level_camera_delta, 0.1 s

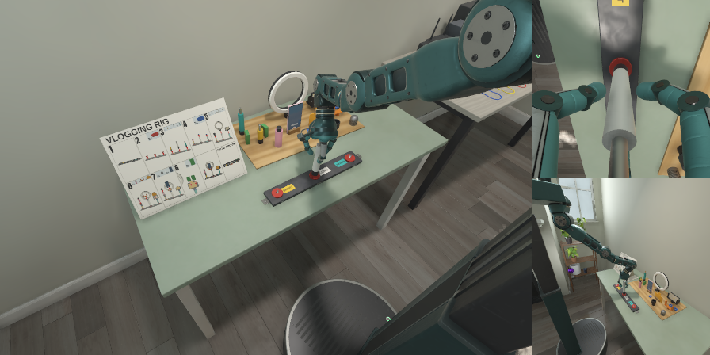R 188 716 731, 0 100 0, -2 0 100, 39, tips 0 -28 153, 24 14 152, -25 14 152. Base. Camera 846, 0 76 65, 100 0 0

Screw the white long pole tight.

R499500500500448500499i500500500m500500500
